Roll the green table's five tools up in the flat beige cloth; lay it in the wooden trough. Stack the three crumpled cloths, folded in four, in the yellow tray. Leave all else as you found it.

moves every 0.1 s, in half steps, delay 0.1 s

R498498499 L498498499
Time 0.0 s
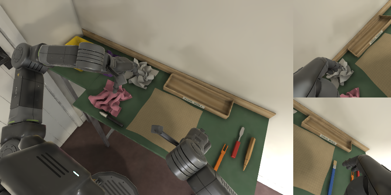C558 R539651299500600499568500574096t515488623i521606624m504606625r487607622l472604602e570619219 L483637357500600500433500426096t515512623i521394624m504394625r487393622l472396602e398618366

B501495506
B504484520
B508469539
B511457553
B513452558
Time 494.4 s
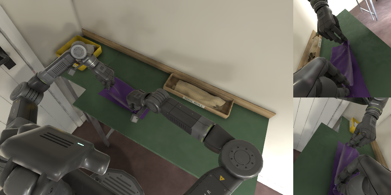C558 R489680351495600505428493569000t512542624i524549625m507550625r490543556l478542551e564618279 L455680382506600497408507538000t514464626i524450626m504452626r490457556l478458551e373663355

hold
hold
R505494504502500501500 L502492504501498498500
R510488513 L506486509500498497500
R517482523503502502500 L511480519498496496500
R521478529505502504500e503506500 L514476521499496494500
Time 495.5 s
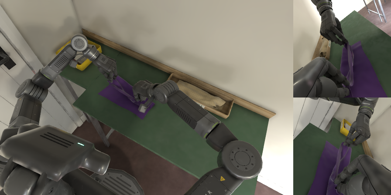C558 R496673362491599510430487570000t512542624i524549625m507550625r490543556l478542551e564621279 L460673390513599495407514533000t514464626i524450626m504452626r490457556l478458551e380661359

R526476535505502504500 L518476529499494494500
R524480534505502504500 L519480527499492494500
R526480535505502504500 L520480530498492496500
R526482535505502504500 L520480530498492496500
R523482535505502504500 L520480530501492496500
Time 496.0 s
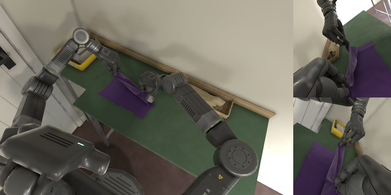C558 R502668372487598513432482571000t512542624i524549625m507550625r490543556l478542551e563624282 L465668398518598494406519527000t514464626i524450626m504452626r490457556l478458551e387658361

R523482533505504504500 L518482529501492496500
R521482529e488506516 L517482528501494496500
R516486522503502502500e489504514 L513486520500496497500
R511488516e492502507 L510490513500496497500
R506494505e495502506
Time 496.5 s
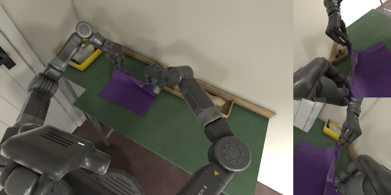C558 R507664380485598516434478572000t512542624i524549625m507550625r490543556l478542551e561626285 L469665405521598495405522522000t514464626i524450626m504452626r490457556l478458551e392655363

R503496500
hold
hold
hold
hold
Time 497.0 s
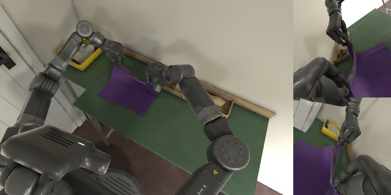C558 R508664381485598516434478572000t512542624i524549625m507550625r490543556l478542551e561626285 L469664406522597495405523521000t514464626i524450626m504452626r490457556l478458551e392655363

hold
R500502493498498499500 L497502490502502501500
R499508489497498498500 L494508485500504503500
R494516485496496495500 L488516476502506504500
R492522481493494492500 L485520471501506506500
R490524477492492491500 L483522467501506506500e473510492
R488522476492492491500 L483522467501508506500
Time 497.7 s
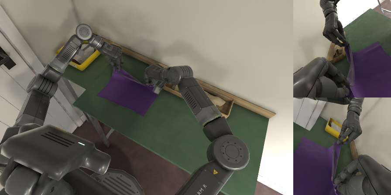C558 R507667379488598513431482570000t512542624i524549625m507550625r490543556l478542551e560626285 L467668402519598495405520524000t514464626i524450626m504452626r490457556l478458551e389658362

R488520473493492492500 L481522465501508506500
R487520470493492492500 L482520464502508507500
R486518469493494492500 L481518465504506505500
R484516468493494492500e498490499 L482518464504506505500
R483516467492494494500e500490497 L480518464501506506500
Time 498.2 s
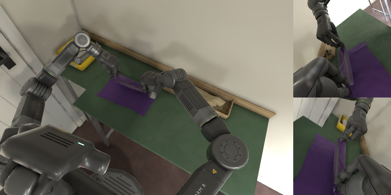C558 R503674371495600505425493566000t512542624i524549625m507550625r490543556l478542551e560625285 L462674393514599496406514531000t514464626i524449626m504452626r490457556l478458551e380661358

R484516465492494494500 L481516463501506506500
R486518466493494492500 L480518464501506506500
R484516468493494492500 L482518464502506507500
R483518467493494490500 L482520464502508507500
R483520467491494488500 L482520464504508508500
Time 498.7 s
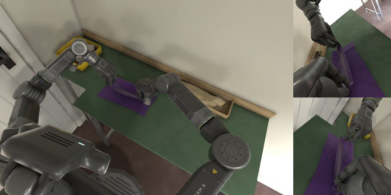C558 R499678363501600499422502562000t513542624i524549625m507550625r490543556l478542551e560623285 L457679384509600497407509536000t514464626i524449626m504453626r490457556l478458551e374663355

R484518468491492488500 L481520468504510508500
R486516472491494488500 L485518471503508510500
R490512477493496492500e488488509 L490514477502508507500
R492508484495496494500 L492508484502504504500
R497504490
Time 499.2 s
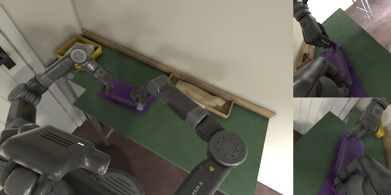C558 R496683357510599493420513558000t513543624i524550626m507550625r490543556l478542551e557620286 L453684378503600499410503543000t514464626i524449626m504453626r490457556l478458551e370664354

Rm499492496
R502498497
hold
hold
hold
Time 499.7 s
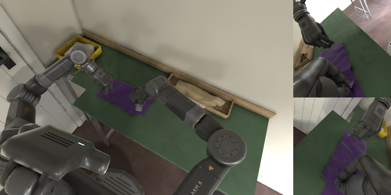C558 R496683356512599492419514557000t514543624i523548625m507550625r490543556l478542551e557620287 L452685377502600499410502543000t514463626i524450626m504452626r490457556l478458551e370664353

Rt502512496i499496498m499494497
Rr500500501l500500501
hold
Rt502508497i499498499m499496498r500501499l500501499
Rt502502499i500501500m500499499r500500499l501500500
Rm500499499r500499502l501499502
Rm500498499r500498504l501498503
Ri499499500r500499502l500500501
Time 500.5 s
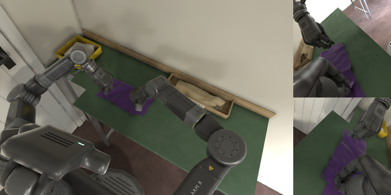C558 R495683356512599492419514557000t515543624i524550625m506552625r490542557l479541552e557620287 L452685377502600499410502543000t514463626i524450626m504452626r490457556l478458551e370664353

R496498495504500505500t501499499i500502500m500501500r500500502l500500502 L500498497
R492496494507500510500t501491500i501509501m500510500r500500503l500500503 L500500497
R486496492512500517500t501484501i500516501m500515501r500499504l501498505 L499502494
R481498488516500522500t500484501i501516500m500515500l500498505 L499502494
R478498486517500523500i499511499r500500502 L498502496500500503500
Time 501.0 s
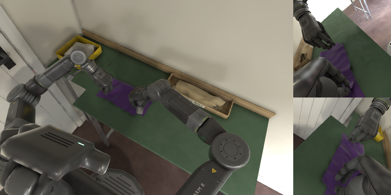C558 R492683355501600499418502558019t515529624i524564626m506565626r490541563l479539558e561624283 L452686377502600499410502543000t514463626i524450626m504452626r490457556l478458551e370664353

R477498487519500525500t500496500r500500502l500500502 L498502496
R477502487518500526500t500499500 L501504496
R481506485518500526500r500500502e525540474 L501506496502500501500
R482510484518500526500r500500502e522540474 L502508494
R485512486517500523500r500499501 L502508491502502501500
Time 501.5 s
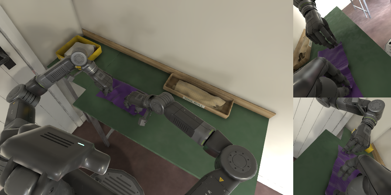C558 R487684353482597513421477556028t515525624i524569625m506568625r490541565l478539559e567631278 L452687377501600500410501543000t514463626i524450626m504452626r490457556l478458551e370665353

R489518489511500516500 L502510491
R495518494507500508500 L502508494500500503500
R498518496 L504506495
R500512497 L502504497
R501506498 L502502497
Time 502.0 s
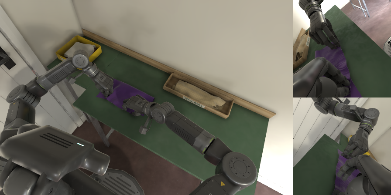C558 R484689352472594520423466554028t515526624i524569625m506568625r490540566l478539559e570639275 L452689376499600500410499543000t515463626i523450626m504453626r490457556l478458551e370665353

R501502498 Lm501509495
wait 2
Rt500498500
hold
R504500495
R508500493
R512500491t499497501 L498500499
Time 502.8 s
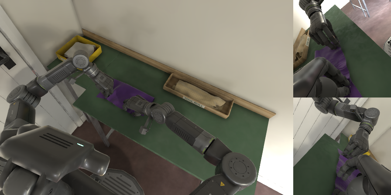C558 R485689352473594520423466554027t515527624i524569625m506568625r490540566l478539559e570639274 L453690376499600500410499543000t515463626i523450626m505453626r490457556l478458551e370665353

R513500490
R513500490t499496501 L497500500
R514500491 L497498500
R514500491t500495501 L497498500
R516500489 L497500500
